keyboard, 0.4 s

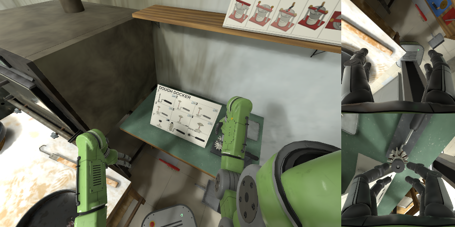R 286 657 378, 0 100 0, 1 0 -100, 37, tips 18 -26 147, 18 26 147, -18 24 147, -18 -25 146. L -283 679 226, 0 100 0, 97 0 24, 126, tips 18 74 147, 18 -74 147, -18 -74 147, -18 74 147. Base. Camera 808, 0 77 64, 100 0 0

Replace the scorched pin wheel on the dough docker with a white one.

R> d7 w13 e49 ring 0 -1 0
